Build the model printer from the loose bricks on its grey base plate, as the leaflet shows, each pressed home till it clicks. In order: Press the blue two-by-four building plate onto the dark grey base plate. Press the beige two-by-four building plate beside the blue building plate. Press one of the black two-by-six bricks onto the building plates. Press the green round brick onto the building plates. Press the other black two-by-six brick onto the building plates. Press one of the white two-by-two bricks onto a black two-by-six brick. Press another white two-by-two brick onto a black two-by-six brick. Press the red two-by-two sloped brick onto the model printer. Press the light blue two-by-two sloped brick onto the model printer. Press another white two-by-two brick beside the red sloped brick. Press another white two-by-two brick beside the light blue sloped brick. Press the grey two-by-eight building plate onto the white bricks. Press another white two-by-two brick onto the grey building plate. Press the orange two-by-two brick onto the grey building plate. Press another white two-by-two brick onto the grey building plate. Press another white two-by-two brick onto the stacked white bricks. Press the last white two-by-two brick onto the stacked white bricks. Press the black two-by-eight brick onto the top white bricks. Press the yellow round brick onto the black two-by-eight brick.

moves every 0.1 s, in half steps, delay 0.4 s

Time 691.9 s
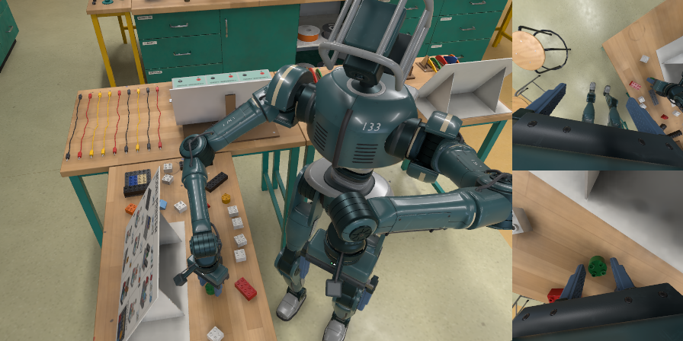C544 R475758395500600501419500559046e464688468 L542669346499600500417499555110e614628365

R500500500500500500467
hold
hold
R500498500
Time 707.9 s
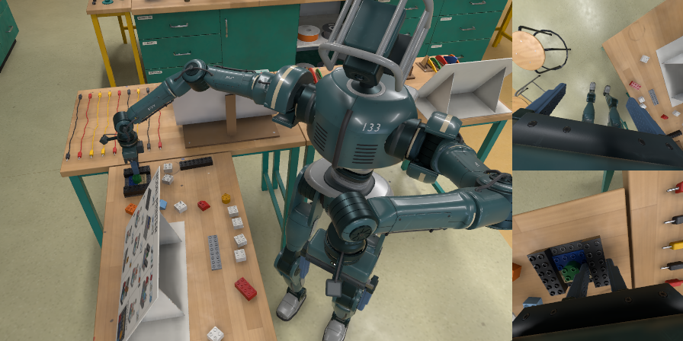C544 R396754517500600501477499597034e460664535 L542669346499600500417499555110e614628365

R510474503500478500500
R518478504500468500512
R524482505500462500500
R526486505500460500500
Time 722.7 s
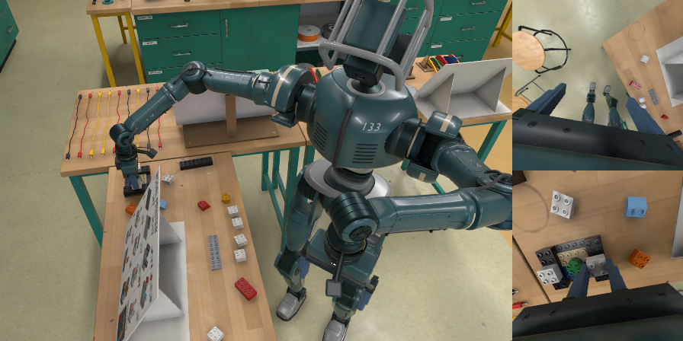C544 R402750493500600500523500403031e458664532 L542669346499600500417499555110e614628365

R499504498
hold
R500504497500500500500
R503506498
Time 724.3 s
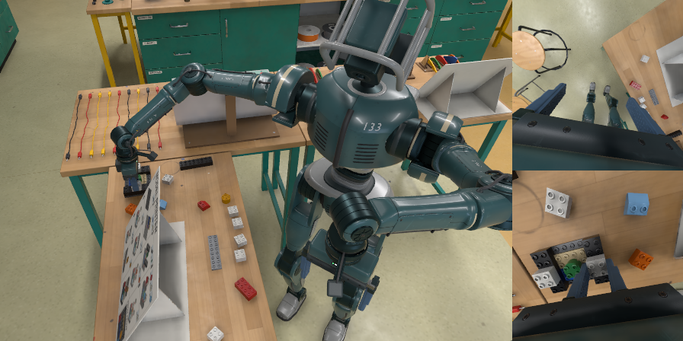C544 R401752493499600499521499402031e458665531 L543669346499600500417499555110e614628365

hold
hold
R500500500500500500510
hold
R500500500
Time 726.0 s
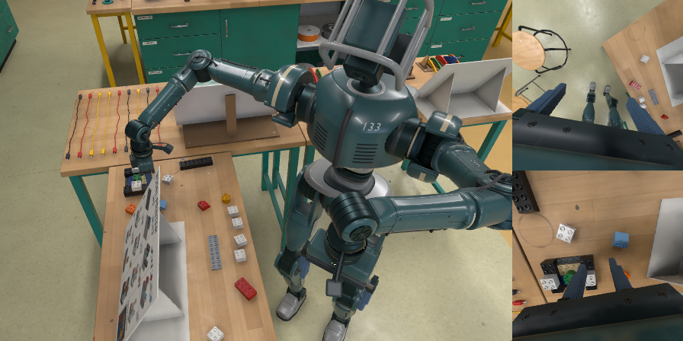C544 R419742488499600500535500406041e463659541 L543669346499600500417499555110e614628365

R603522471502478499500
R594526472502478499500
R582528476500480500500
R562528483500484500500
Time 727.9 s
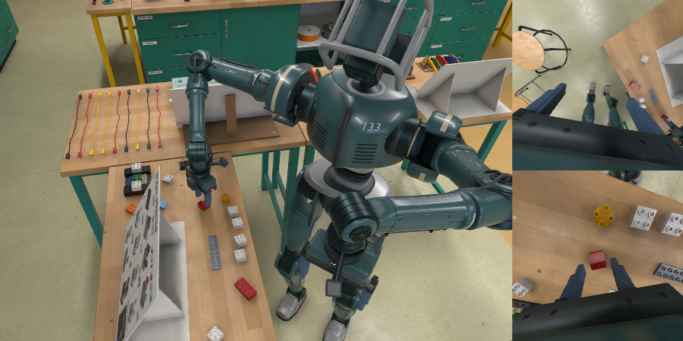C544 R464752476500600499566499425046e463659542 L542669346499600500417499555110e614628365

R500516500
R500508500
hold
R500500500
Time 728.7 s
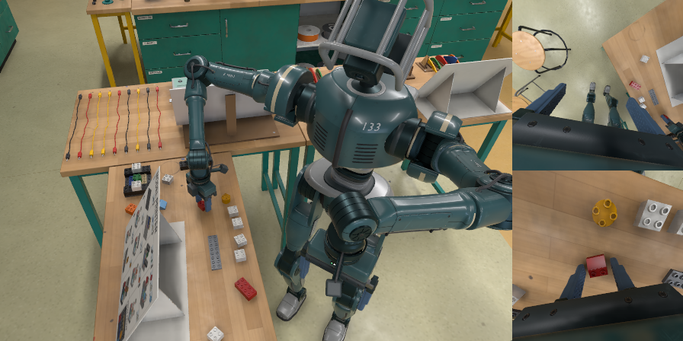C544 R463759476500600501566500425046e462662538 L542669346499600500417499555110e614628365

hold
hold
hold
R497492502500506500500
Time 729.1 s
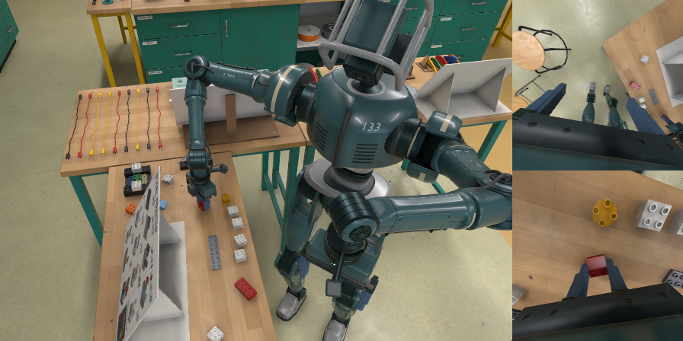C544 R463759476500600501566500425031e462662538 L542669346499600500417499555110e614628365

R492482506500514500500
R484478509498526501500
R478480511498534501500
R474484512500538500500
R472486513500540500500
R472486513500540500500
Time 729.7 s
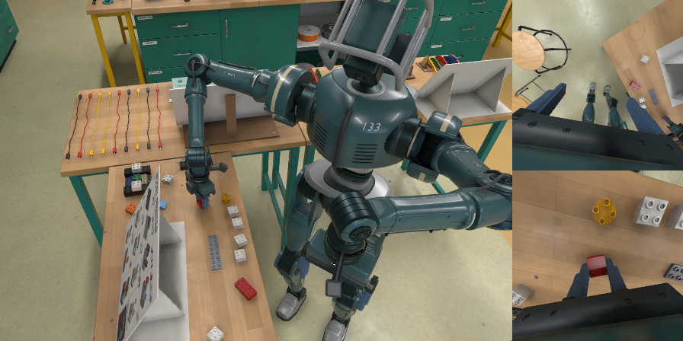C544 R462756476500600501560500420031e462661539 L542669346499600500417499555110e614628365

R474486515500540500500
R472488516500540500500
R472488516500538500500
R472488513498538501500e507498512
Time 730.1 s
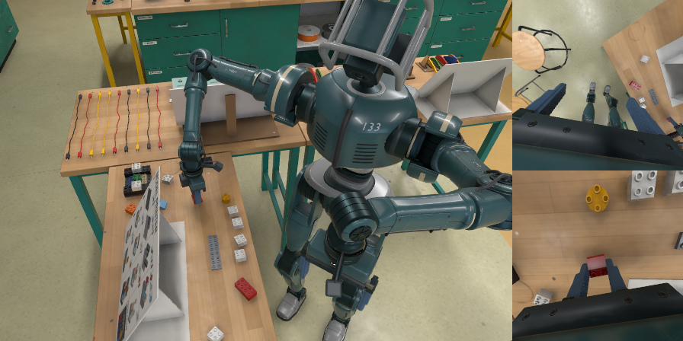C544 R456753479500600500532500405031e464658543 L542669346499600500417499555110e614628365

R472488513498540501500e508500511
R472490513500540500500
R472492516500538500500
R472490516500538500500
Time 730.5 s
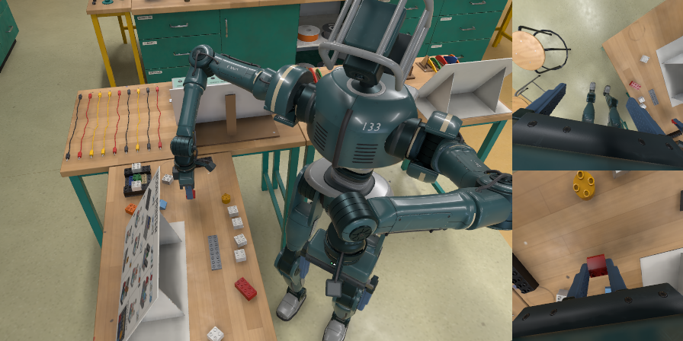C544 R451750482500600500508500400031e465656544 L542669346499600500417499555110e614628365

R472490516500540500500
R471490514500540500500
R471490514500538500500
R471492514500538500500
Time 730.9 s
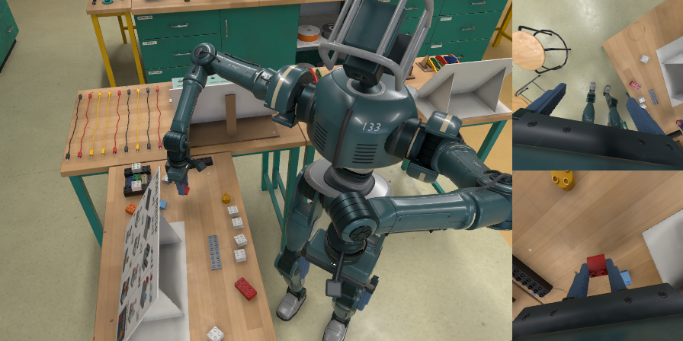C544 R445748485500600500479500402031e467655546 L542669346499600500417499555110e614628365

R472492513500540500500
R471492514500540500500
R472492516500540500500
R472492516500538500500
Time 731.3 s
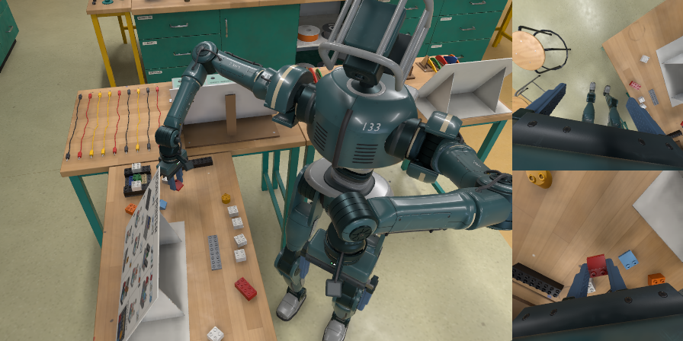C544 R438746489500600500449500414031e468654548 L542669346499600500417499555110e614628365

R471492514501538502500
R471494514500540503500
R472494513498540501500
R472494516500538500500
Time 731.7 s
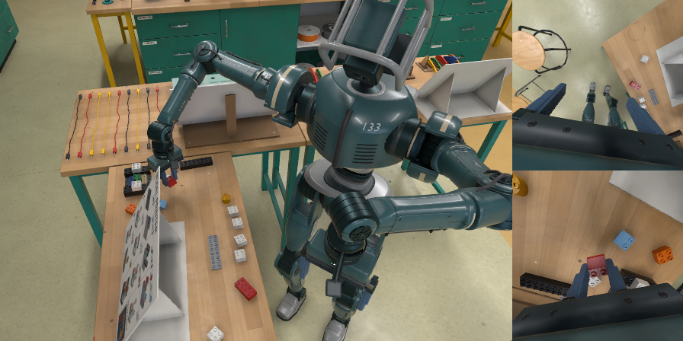C544 R433745492501600500428500430031e468654548 L542669346499600500417499555110e614628365

R469494516500538500500
R471494514500538500500
R471494514500540500500
R471494514500540500500
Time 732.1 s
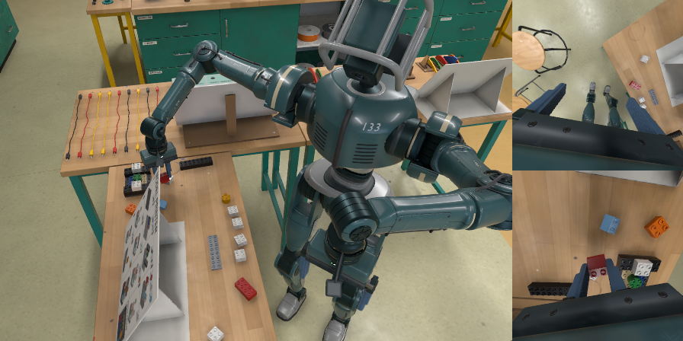C544 R426743495500600500411500454031e468654548 L542669346499600500417499555110e614628365

R471496514500540500500
R472496516500538500500
R472496516500538500500
R471496514500538500500
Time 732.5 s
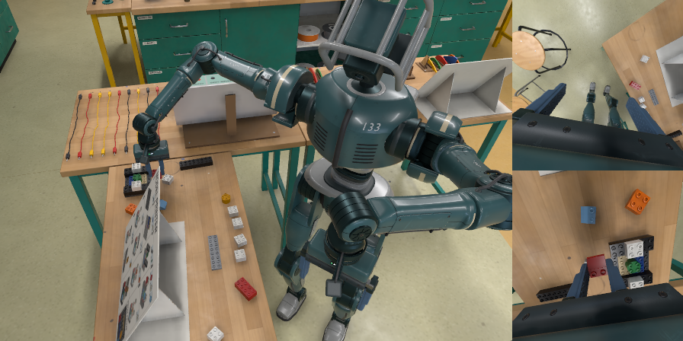C544 R420742498500600500402500481031e467654547 L542669346499600500417499555110e614628365

R471496514500540500500
R471498514500540500500
R471498514501540502500
R469498516501538502500
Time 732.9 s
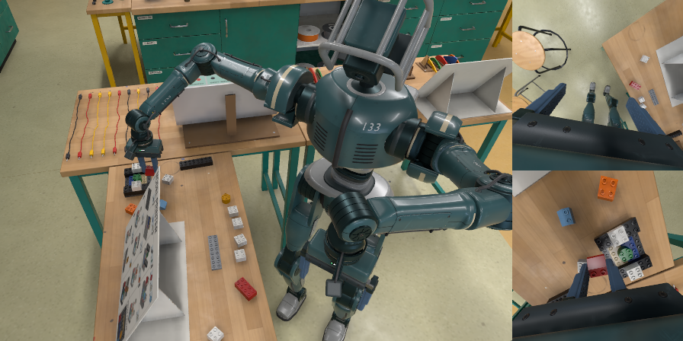C544 R414741501500600500400500509031e467655546 L542669346499600500417499555110e614628365

R470498517500538500500
R472500516500538500500
R471500514500540500500
R471502514500540500500
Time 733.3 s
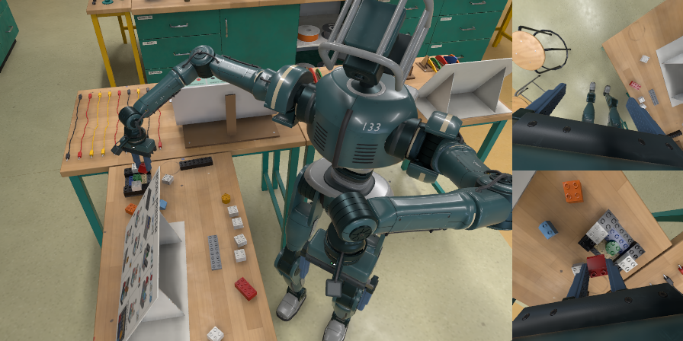C544 R407740505500600500409500541031e465657544 L542669346499600500417499555110e614628365

R471502514500540500500
R471504514500538500500
R471506514500538500500
R471508514500540500500
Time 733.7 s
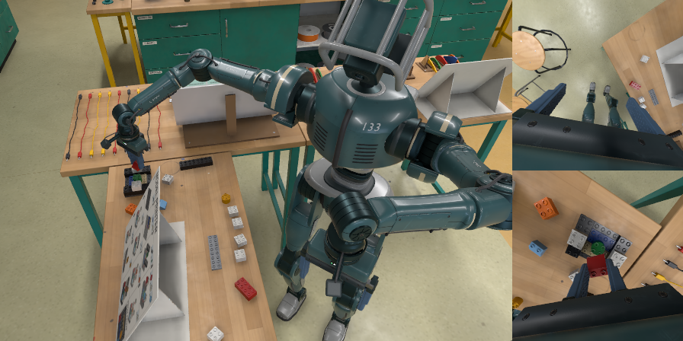C544 R401740508500600500422500563031e463658542 L542669346499600500417499555110e614628365

R471508514501540502500
R472512513501538502500
R475516514500538500500
R478522511500534500500e486514471
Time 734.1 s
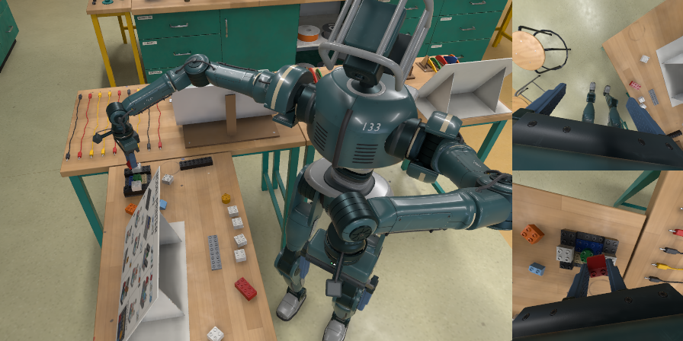C544 R395741511500600500443500582031e461661538 L542669346499600500417499555110e614628365

R484528509500528500500
R490528503500518500500
R497530502
R500518500
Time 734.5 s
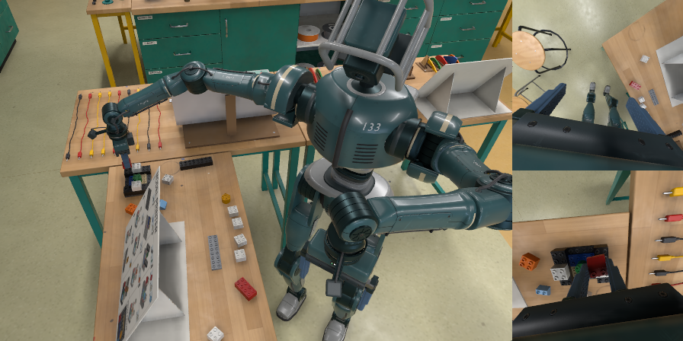C544 R389745514500600500471500596031e458665531 L542669346499600500417499555110e614628365

hold
hold
hold
hold
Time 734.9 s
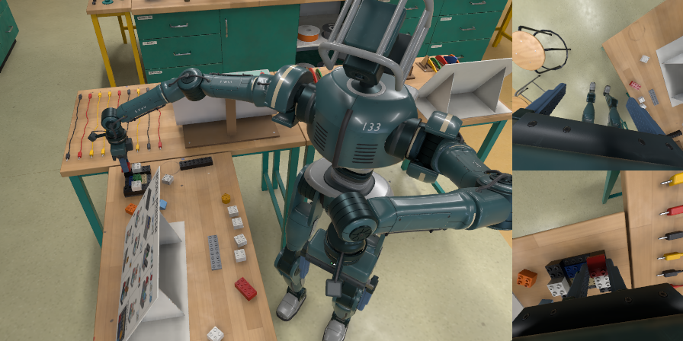C544 R388750514500600500479500598031e457668527 L542669346499600500417499555110e614628365

hold
R502502503501500502500
R504504505
R504506505
R501506502
R502504499
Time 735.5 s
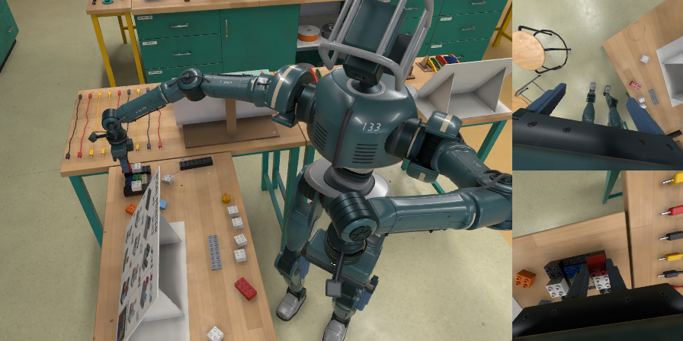C544 R388750514500600500479500598031e457668527 L542669346499600500417499555110e614628365

R503502498
R501502502
R499502506
R500510503
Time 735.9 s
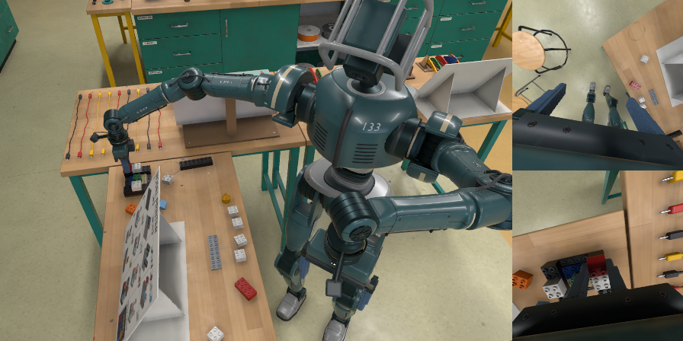C544 R388751515499600500479499598031e457668528 L542669346499600500417499555110e614628365

R500516500
R500522497
R500526497502498499500
R500522497
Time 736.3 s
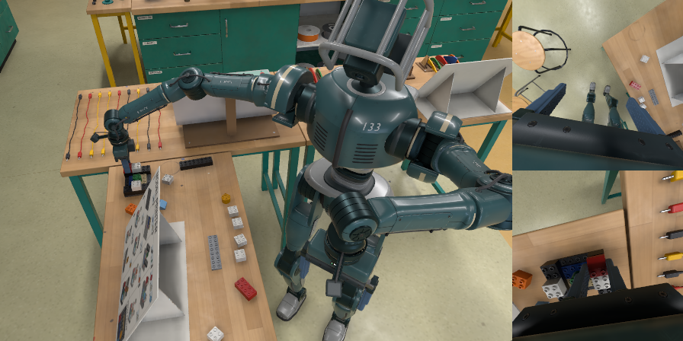C544 R389752515499600500479500598031e457668529 L542669346499600500417499555110e614628365

hold
R500512497
R502502499
R502500499
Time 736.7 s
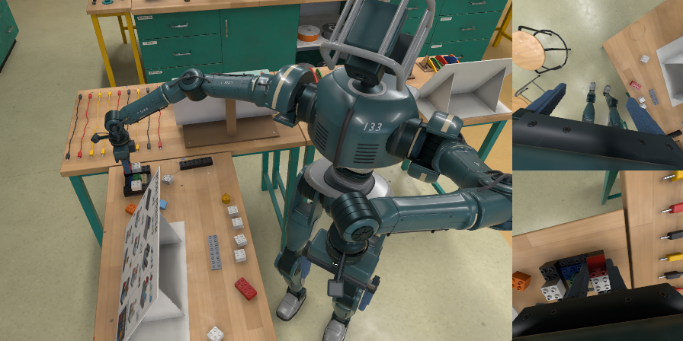C544 R389753515499600501479499598031e457669528 L543669346499600500417499555110e614628365

hold
hold
hold
hold
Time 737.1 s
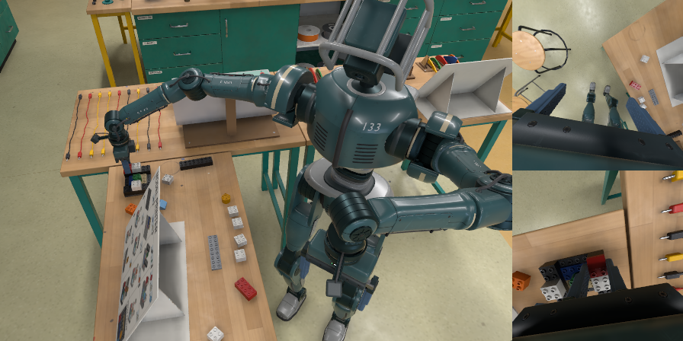C544 R389753515499600501478499598031e457668528 L542669346499600500417499555110e614628365

hold
R500500500500500500510
hold
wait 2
R500490500
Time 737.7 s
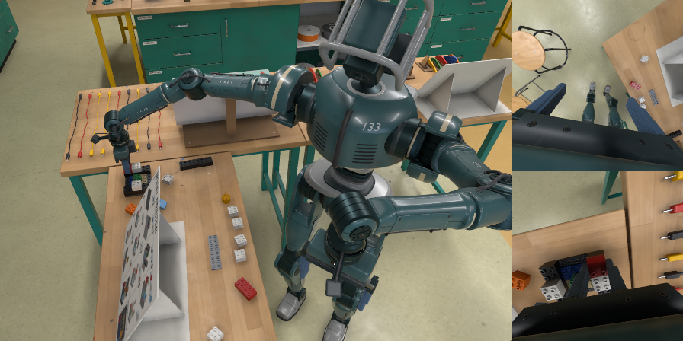C544 R389752515499600501478499598031e457668528 L542669346499600500417499555110e614628365

R500476500
R503468500500494500500
R511472502500482500500
R520478503500472500500
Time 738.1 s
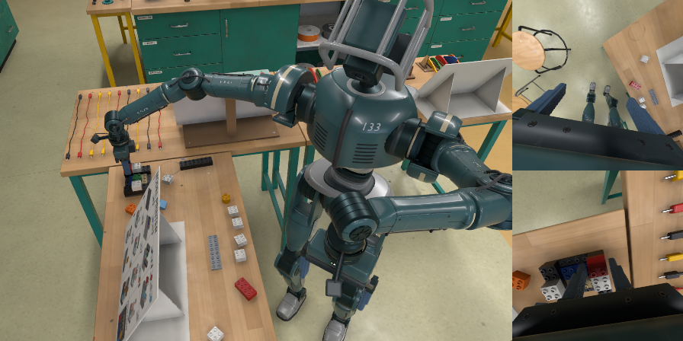C544 R389752515499600501478499598041e457668529 L542669346499600500417499555110e614628365

R523484500500464500500
R526488498500460500505
R528490494500460500500
R528492494500460500500
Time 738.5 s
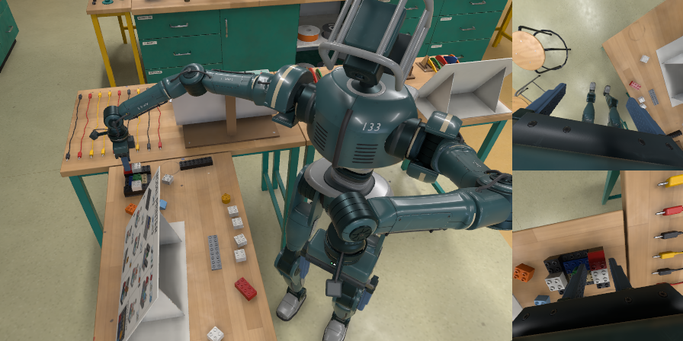C544 R390747515499600501473499596041e458665532 L542669346499600500417499555110e614628365

R526492491499460498500
R526494488499462498500
R526496485500462500500
R526498485500460500500
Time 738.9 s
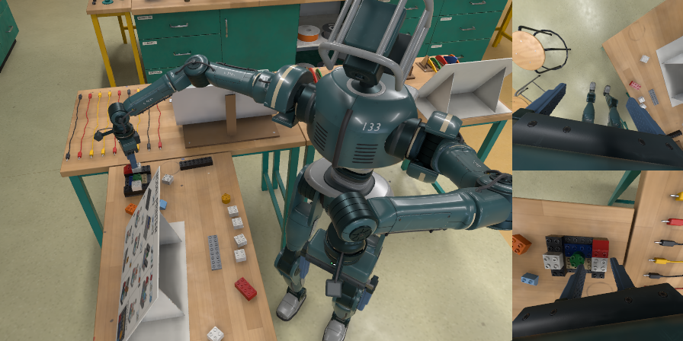C544 R395744515499600501448499585046e461661538 L542669346499600500417499555110e614628365

R526498485500460500500
R524498485500460500500
R524498482500460500500
R524500482499460498500
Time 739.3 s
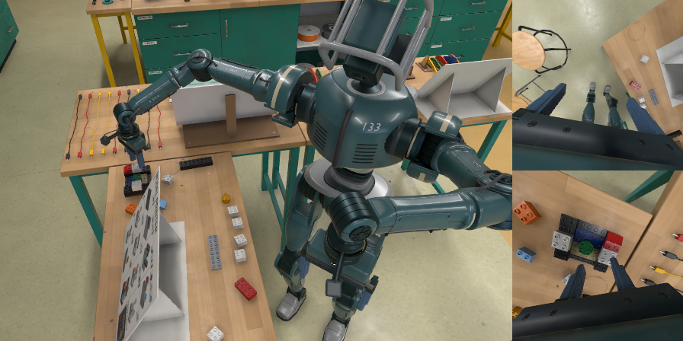C544 R401743513499600500426499567046e464658542 L542669346499600500417499555110e614628365

R524500482499462498500
R523502480500462500500
R522502479500460500500
R522502479500460500500
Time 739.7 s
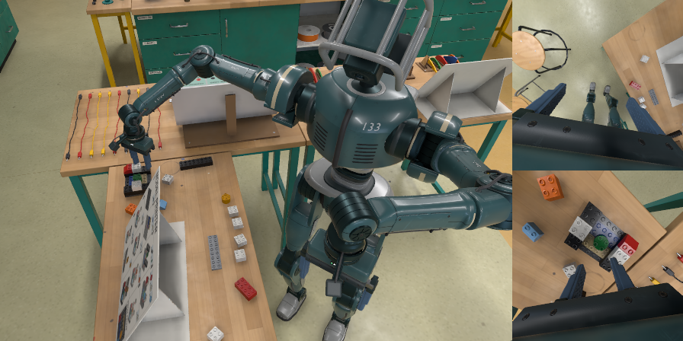C544 R406743509499600500409499542046e465656545 L542669346499600500417499555110e614628365

R520502480500460500500
R520502480500460500500
R520504480500462500500
R520504477500462500500
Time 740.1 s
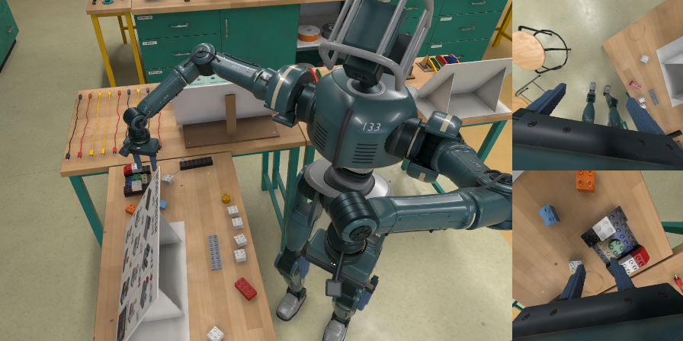C544 R411743505499600500401499514046e466655546 L542669346499600500417499555110e614628365

R520504477500460500500
R519504476500460500500
R518506477500460500500
R518506477500460497500
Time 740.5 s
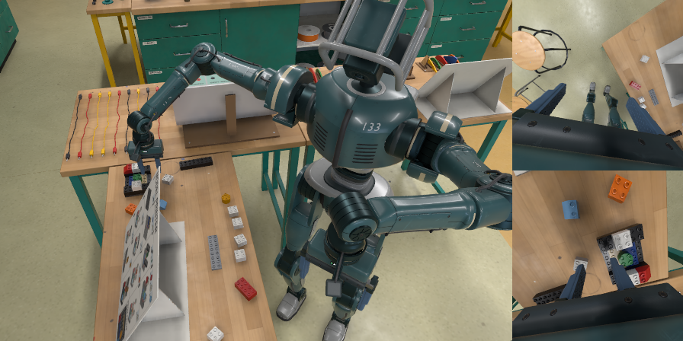C544 R415743501499600500401499485046e467655546 L542669346499600500417499555110e614628365

R516506475500460497500
R516508475500462500500
R515508476500462500500
R514508475500460500500
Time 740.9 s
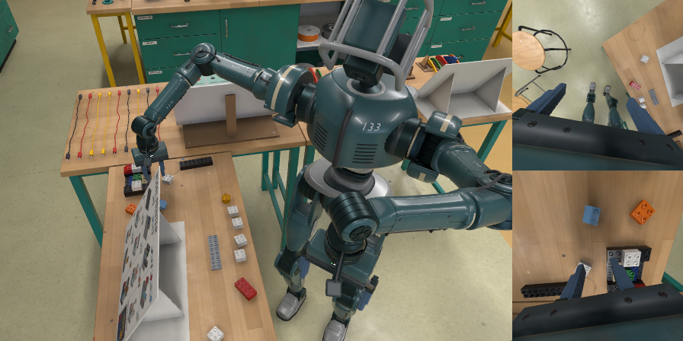C544 R420744496499600500410499457046e466655545 L542669346499600500417499555110e614628365

R512508473500460500500
R511510474500460500500
R511510474500462500500
R510510473500462500500
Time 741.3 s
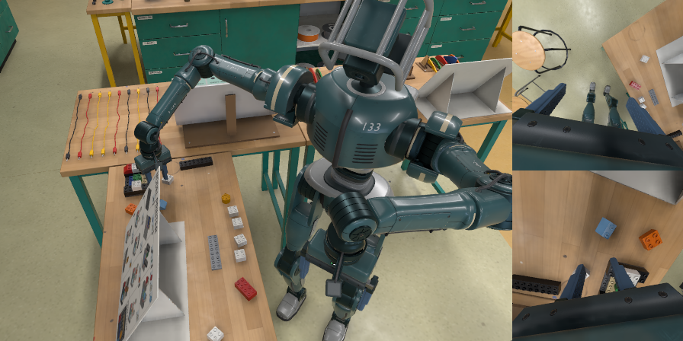C544 R423746491500600500426500433046e465656544 L542669346499600500417499555110e614628365

R508512474500460500500
R505514474500460500500
R501514474500460500500
R499512476500464500500
